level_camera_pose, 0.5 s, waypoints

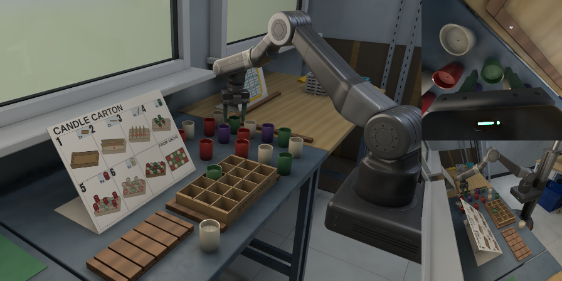R 102 561 1450, 0 100 0, 98 0 18, 64. Base. Camera 625, 0 41 91, 100 -1 0
R525640612500600500598500518064 B500500500

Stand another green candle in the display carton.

R525640612500600500598500518040
